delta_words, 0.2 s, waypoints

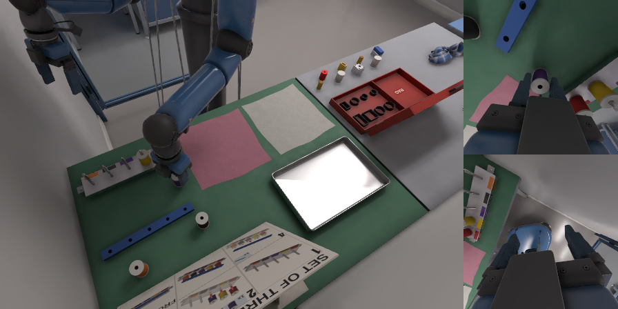R -487 508 557, -10 97 -22, -92 0 40, 94. L -148 652 329, 0 100 0, -86 -1 51, 39. Base. Camera 1530, 2 85 53, 100 -2 0

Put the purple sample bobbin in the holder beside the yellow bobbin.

L down 4 tipaway 0 close 12 B500500500
